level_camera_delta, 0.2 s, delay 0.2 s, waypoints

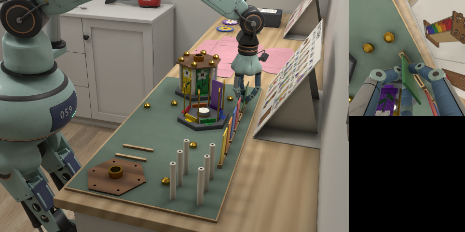R 224 573 1222, 0 100 0, 21 0 -98, 1, tips 0 -7 147, 9 5 147, -6 3 146. Base. Camera 634, 0 46 89, 100 0 0

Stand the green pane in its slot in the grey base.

R498432495500487500499t500509496i488492493m510496495 B500500500
